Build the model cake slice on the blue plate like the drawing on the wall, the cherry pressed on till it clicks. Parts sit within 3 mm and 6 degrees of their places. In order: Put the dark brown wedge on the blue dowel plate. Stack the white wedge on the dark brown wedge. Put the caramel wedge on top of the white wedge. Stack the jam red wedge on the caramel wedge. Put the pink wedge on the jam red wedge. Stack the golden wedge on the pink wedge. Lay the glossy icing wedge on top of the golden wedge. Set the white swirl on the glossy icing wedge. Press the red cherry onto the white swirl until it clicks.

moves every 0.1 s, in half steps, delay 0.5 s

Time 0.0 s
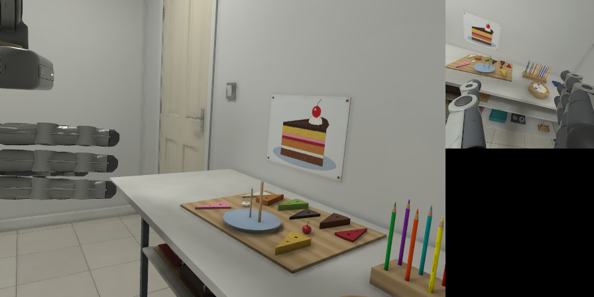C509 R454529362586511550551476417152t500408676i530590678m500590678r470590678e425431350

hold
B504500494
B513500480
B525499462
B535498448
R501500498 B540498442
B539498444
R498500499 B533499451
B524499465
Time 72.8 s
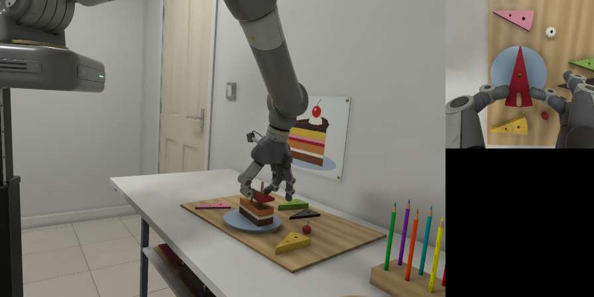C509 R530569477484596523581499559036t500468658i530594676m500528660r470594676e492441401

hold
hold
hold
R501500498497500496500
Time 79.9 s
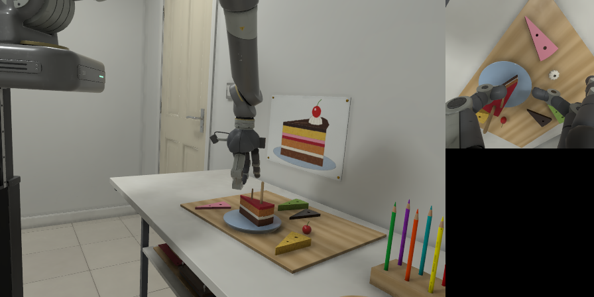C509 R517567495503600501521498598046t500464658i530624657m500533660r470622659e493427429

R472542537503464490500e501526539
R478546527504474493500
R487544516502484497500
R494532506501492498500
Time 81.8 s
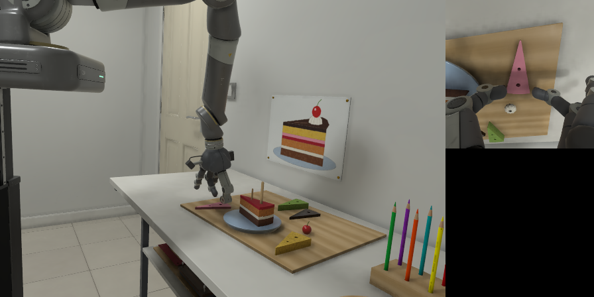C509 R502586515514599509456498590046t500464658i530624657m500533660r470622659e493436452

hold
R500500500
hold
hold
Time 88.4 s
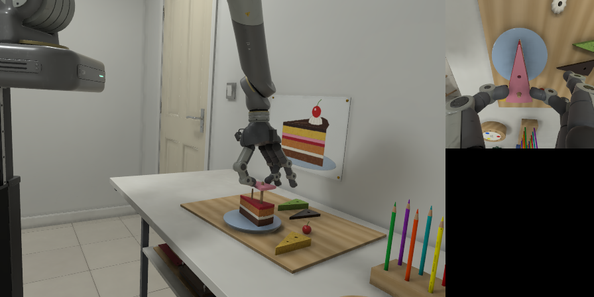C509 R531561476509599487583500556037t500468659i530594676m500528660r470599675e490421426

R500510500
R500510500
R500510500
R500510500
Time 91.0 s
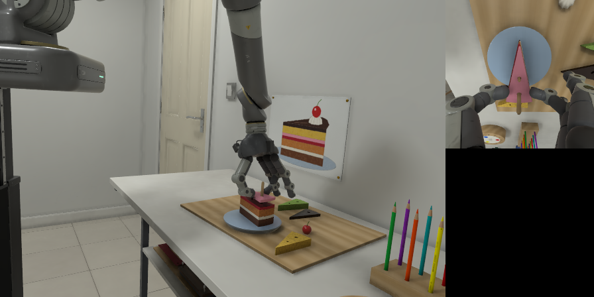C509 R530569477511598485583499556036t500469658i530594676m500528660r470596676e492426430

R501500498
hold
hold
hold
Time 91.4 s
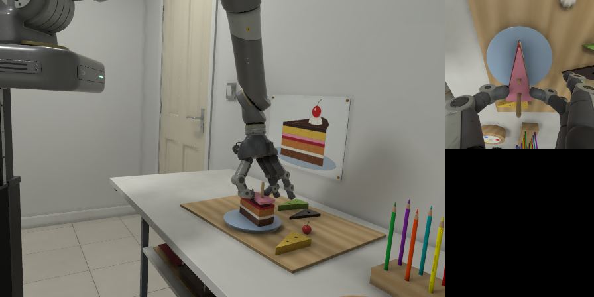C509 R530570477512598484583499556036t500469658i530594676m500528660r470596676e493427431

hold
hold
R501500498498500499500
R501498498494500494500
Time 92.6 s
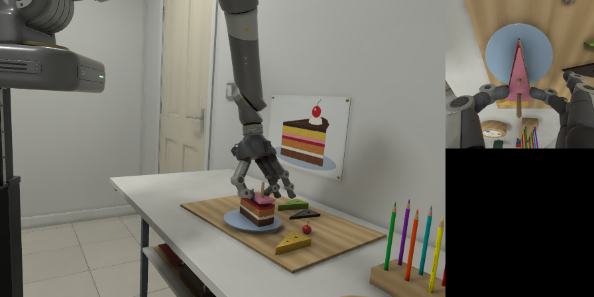C509 R531570477517596479583498555036t500469658i530594676m500528660r470596676e492426436

R501510498
R499510497
R499508497
R501506498
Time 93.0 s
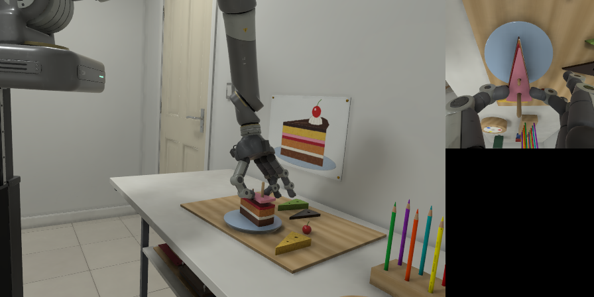C509 R531570476519595477583497555036t500469658i530594676m500528660r470596676e492426439

hold
hold
hold
hold
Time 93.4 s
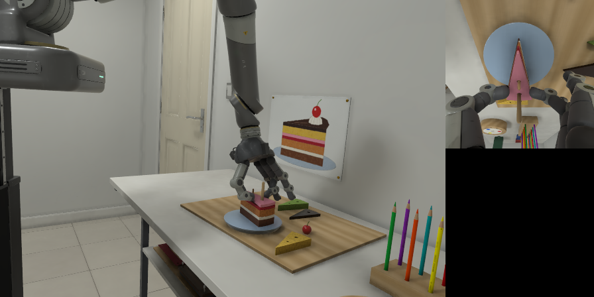C509 R530572476519595476583497555036t500469658i530594676m500528660r470596676e492427439

Rt500510496i500501500m500485493r500499500
Rt500504504i500507497m500493504r500505497
Rt500480519i500517491m500519518r500515492
Rt500453521i500519489m500543520r500522487
Rt500442513i500516490m500559512
Rt500455502i500514489m500542502r500515489
Rt500477497i500511491r500510492
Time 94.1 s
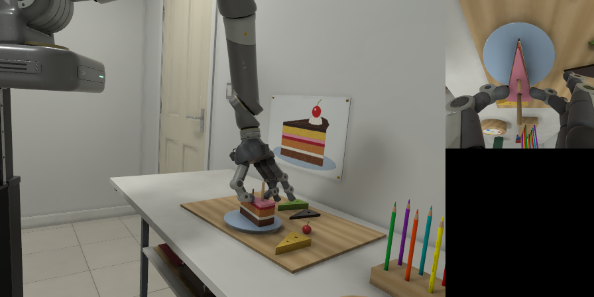C509 R530573476519595476583497555036t500469658i530595676m500528660r470596676e492427439

Rt500489497i500508493m500510498r500507494
hold
R500498500t500503499i500502498m500496499
R500490500500502500500t500511500m500489500
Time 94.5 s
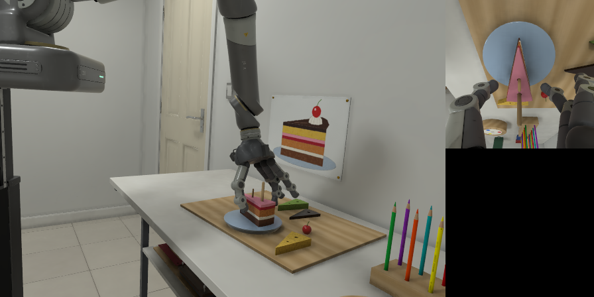C509 R531573476518595476583497555109t500433680i530613666m500565681r470614665e492428439

R500482500502506501500m500489499
R501476498507512504500t500510499m500490499
R503474495510518506500t500508499m500489499
R505472491514524508500t500507499m500488500
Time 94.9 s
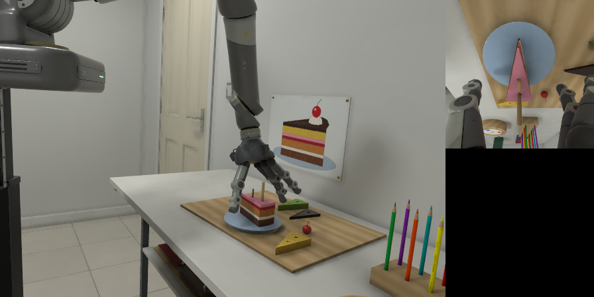C509 R531573476519595477583497555152t500408676i530624658m500590678r470624657e492428439

R509472489516528509500t500506499m500488500
R511472483518532508500t500507499m500487500
R514476478521536507500t500507500m500488500e496500425
R517482473524536506500t500508500m500488500e495506417
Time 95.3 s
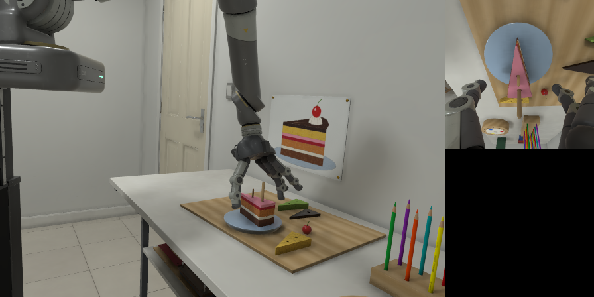C509 R531569476516596478586497551134t500419677i530625657m500577678r470624657e492425437

R519488469523536504500t500509500m500488500e492508420
R520492468524536502500t500510500m500488500
R519496469524536502500t500510500m500488500
R519500465523538499500t500510500m500495500
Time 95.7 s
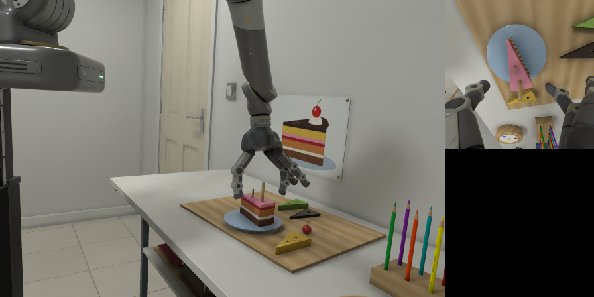C509 R532563474507599487595497532112t500427676i530625657m500562678r470624657e491423426

R520504463523538496500t500510500m500495500
R521508462524536495500t500509500m500496500
R522510460524536495500t500511500
R522512460523536492500t500512500
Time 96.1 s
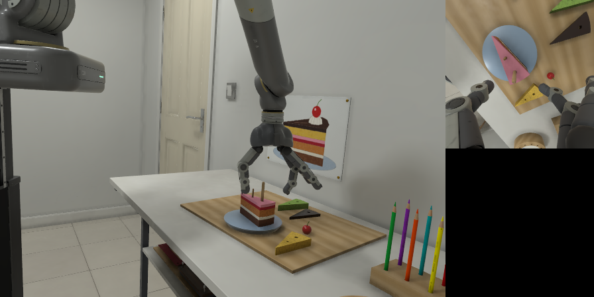C509 R536560468503600503600497504089t500436676i530625657m500548678r470624657e489424409

R521516462521536491500t500501500m500497500
R520524463520536488500t500505499i500496503m500488498r500496503e486516463
R521530466518534487500t500505500i500500501m500499500r500501500e494508483
R516532472515526490500t500508499i500498502m500492498r500499501e505496512
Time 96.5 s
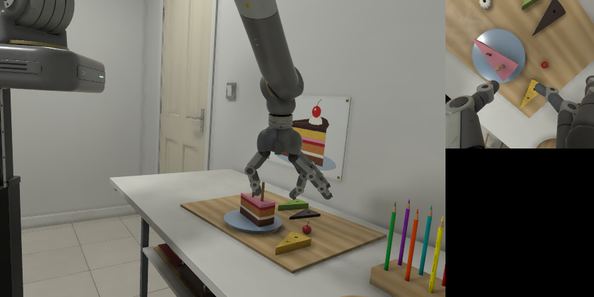C509 R541561461508598518597497475071t500447676i530625657m500541678r470624657e485426395

R512532479511520492500t500504500i500502498m500506501r500502498e522476560
R509534484508518493500i500501499e534464604
R510536487506514494500r500501499e536476616
R509534489503510495500e529496592
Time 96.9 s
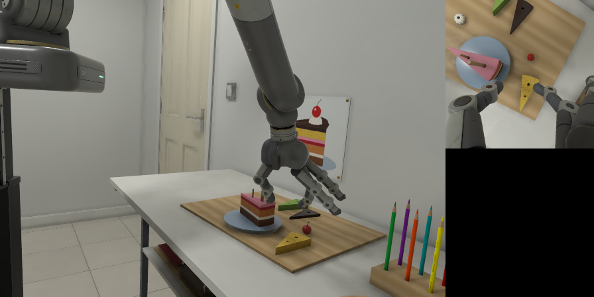C509 R546565452521593530586497449059t500454676i530624657m500536678r470624657e481429384

R508526490e519510552
R503520495499502497500
R500514500
R500508500500500500500
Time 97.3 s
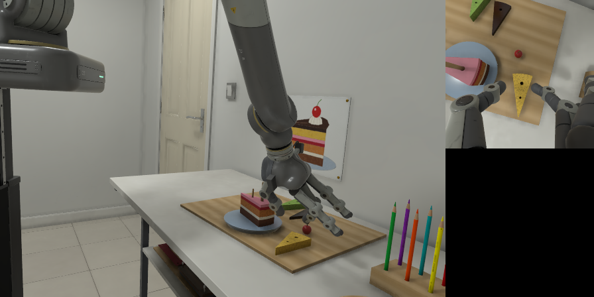C509 R549572447533588534575497434053t500460675i530624657m500535678r470624657e485426394

R500502500
hold
hold
hold
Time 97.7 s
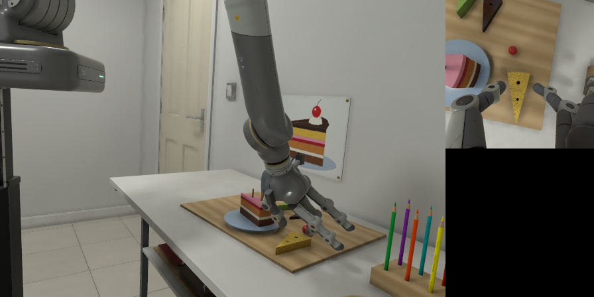C509 R550578445536587534572497431055t500460675i530625657m500538678r470625657e490427407

hold
hold
R499510502
R501520503
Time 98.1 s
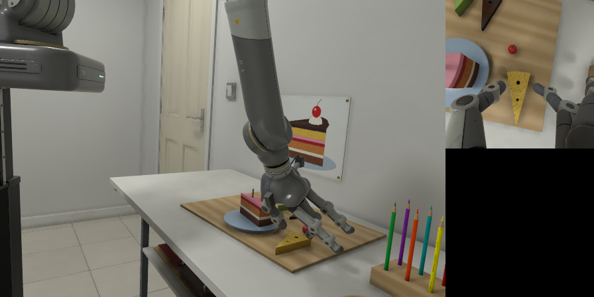C509 R550579445536587534572497431055t500460675i530625657m500538678r470625657e490428407

R499526502
R500526500
R500520500
R500512500
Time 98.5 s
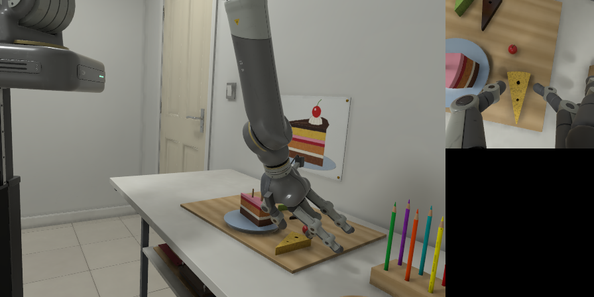C509 R550579446536587534572497431055t500460675i530625657m500538678r470625657e490428407

hold
R500500500
hold
hold
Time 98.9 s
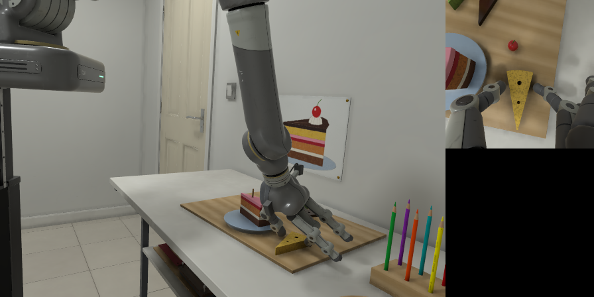C509 R550585446536587534572497431055t500460675i530625657m500538678r470625657e492432408

hold
Rt500504500m500495500
hold
Rt500504500m500495500
Rt500504500m500495500
Rt500504500m500495500
Rt500504500m500495500
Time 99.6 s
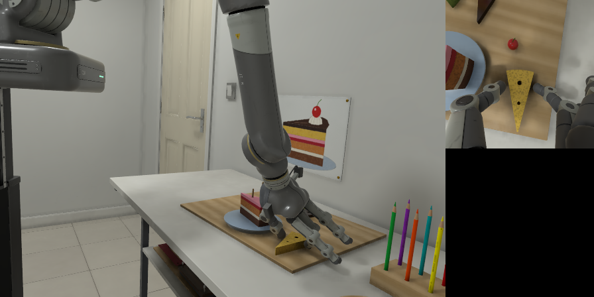C509 R550586446536587534572497431055t500460675i530625657m500538678r470625657e492434409

Rt500504500m500495500
Rt500500501m500499500
Rt500505499i500497503m500491498r500497503
Rt500510498i500494505m500484495r500494505
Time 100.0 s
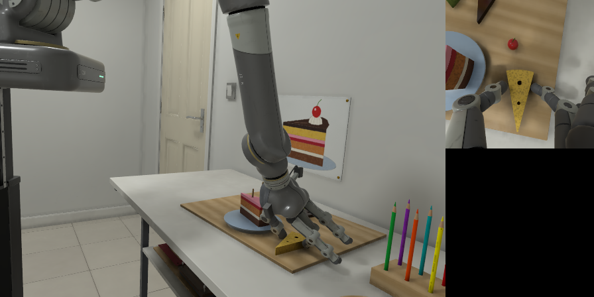C509 R550586446536587534572497431046t500463675i530625657m500533678r470625657e492433409

Rt500513496i500493506m500479493r500493506
Rt500513496i500492506r500492506
Rt500515496i500492506m500479493r500492506
Rt500514496i500492506r500492506
Ri500492505r500492505
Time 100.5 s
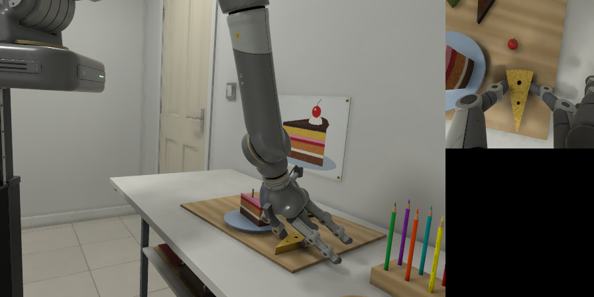C509 R550586446536587534572497431040t500466676i530624658m500529678r470624658e492433409

Ri500492505r500492505
Ri500492505r500492505
R500494500500502500500i500492505r500492505
R500484500500506500500i500492505r500492505
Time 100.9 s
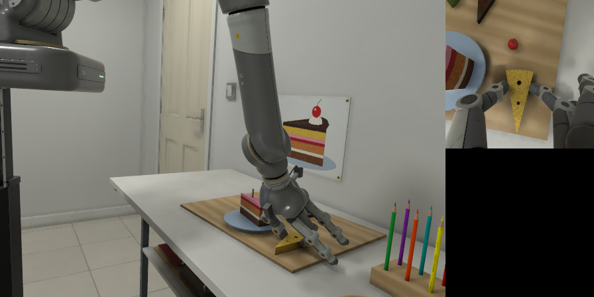C509 R550586446536587534572497431037t500467676i530614665m500528678r470614665e492434409

R499472502500512500500i500492504r500492504
R495460504500522500500
R495448509500534500500
R493442512500544500500i500498501r500497501
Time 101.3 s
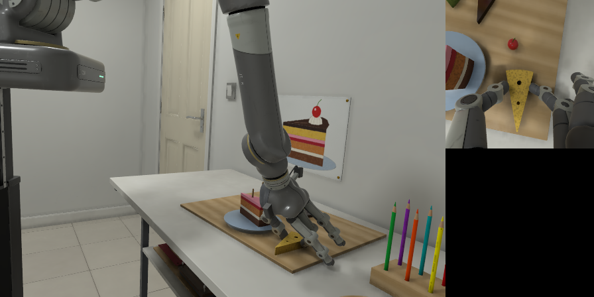C509 R550586446536587534572497431037t500467676i530605671m500528678r470605671e492434409

R490438515500550500500
R487438520498552499500
R484442525498552499500e455446635
R483448531499554502500e447456633
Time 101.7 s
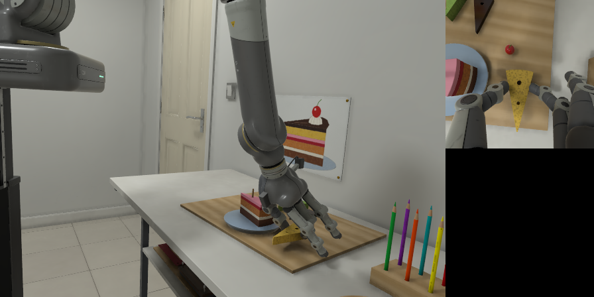C509 R549579446540587529562497422037t500467676i530596676m500528678r470596676e491427415

R482456533499552502500e443468624
R480464532498546499500e441480618
R481470531498542499500e437490618
R481474531497540501500e433500616
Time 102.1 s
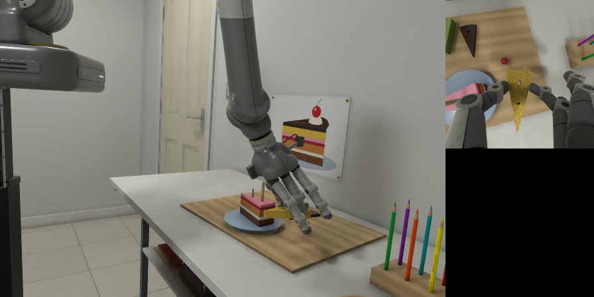C509 R547565450548587512530497405037t500467676i530595676m500528678r470594676e486412437

R480476532497538501500e427510615
R480478532500536500500e421522618
R482480533500538500500e414536617
R480480532497542501500
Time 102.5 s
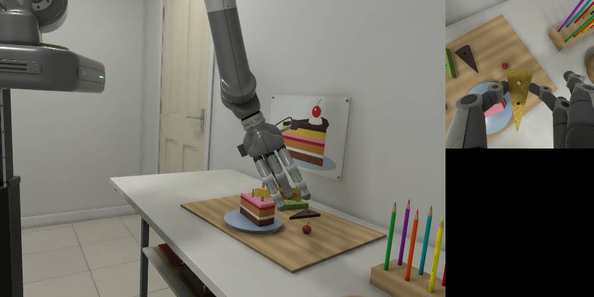C509 R543556456549587495493497400037t500467676i530595676m500528678r470594676e475405463

R476480544498542499500
R477480546498544499500
R476486544500546500500
R479492538500544500500
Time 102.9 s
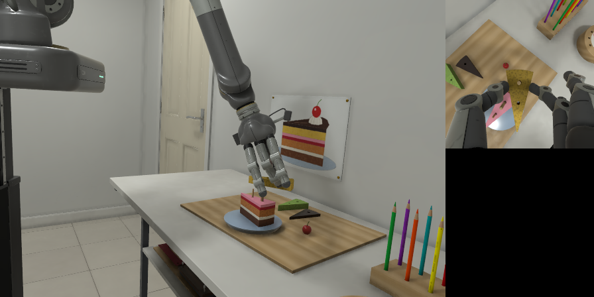C509 R539552461546587482467497405037t500467676i530595676m500528678r470594676e461405485

R483502531497536501500
R487514523497526501500
R490520513500516500500
R495518504500508500500
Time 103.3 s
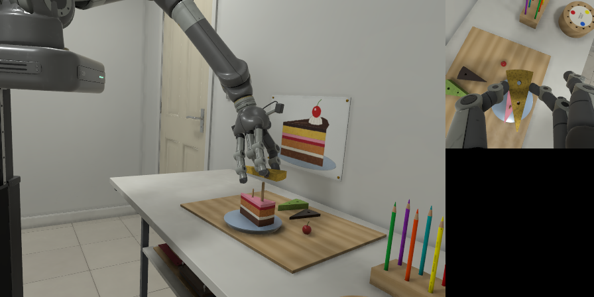C509 R534547470537587468438497422037t500467676i530595676m500528678r470594676e441418509

R497512501
hold
hold
R501500498
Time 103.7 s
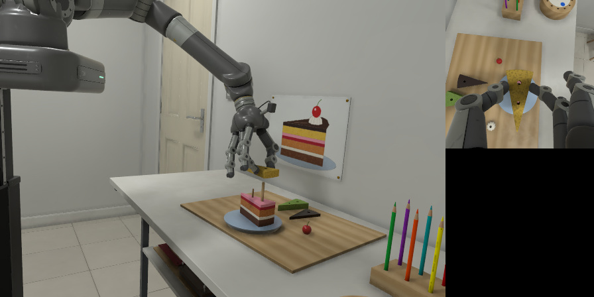C509 R530548476528587459421497439037t500467676i530595676m500528678r470594676e430432519

hold
hold
hold
hold
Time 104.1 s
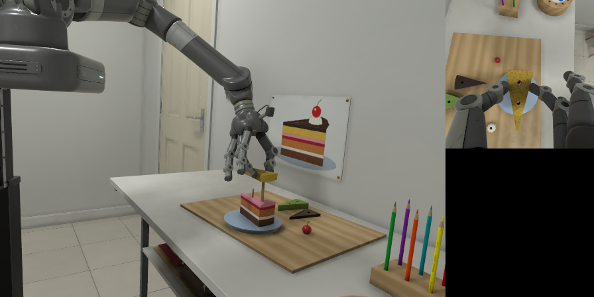C509 R530550477527587458419497441037t500467676i530595676m500528678r470594676e430436520

R501504498
R501508498
R501512498
R500512500
R500516500
R500522500
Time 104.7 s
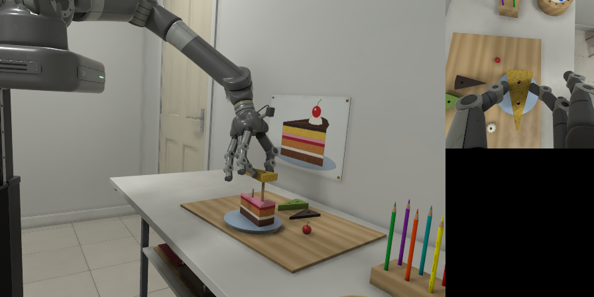C509 R530551477527587459419497441037t500467676i530595676m500528678r470594676e430436520

R500528500
R500530500
R500526500
R500522500
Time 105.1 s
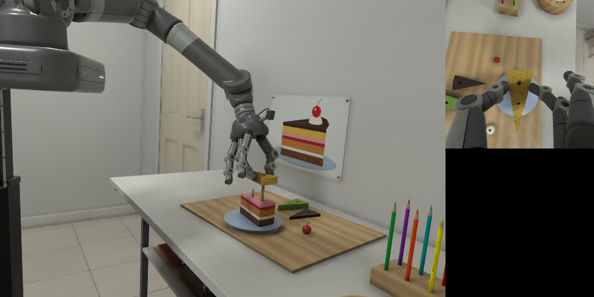C509 R530553476527587459419497441037t500467676i530595676m500528678r470594676e431437520

R500522500
R500526500
R501522498
R500516500
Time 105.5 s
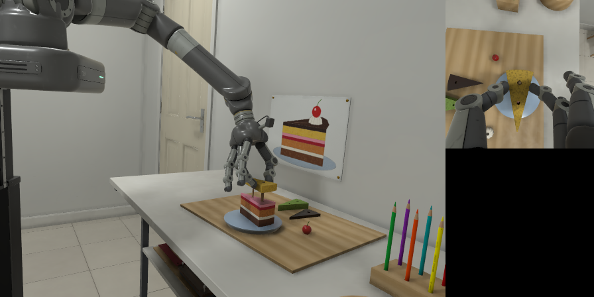C509 R530559476527587459419497441037t500467675i530595676m500528678r470594676e432441520

hold
hold
hold
hold
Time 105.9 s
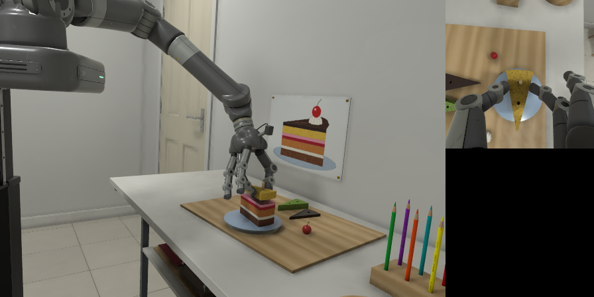C509 R530564476527587459419497441037t500467675i530595676m500528678r470594676e433445521

hold
Rt500511498i500501499m500484496r500502499
Rt500497503i500509495m500502503r500510495
Rt500467507i500517491m500526506r500517491
Rt500449503i500523486m500552503r500522487
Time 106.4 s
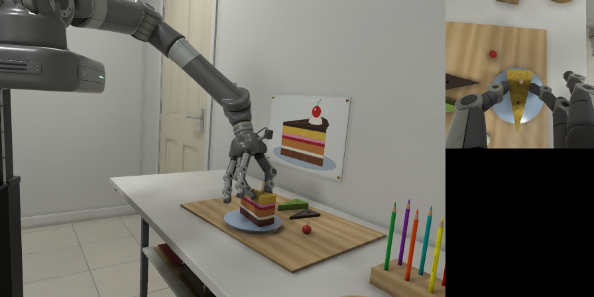C509 R530566476527587459419497441037t500467675i530595676m500528678r470594676e434446521

Rt500446498i500516489m500550500r500517489
Rt500463494i500513490m500536495r500515489
Ri500509493m500520494r500509492
Rt500492496
Rt500496498m500506498
R499496497t500506499m500493500
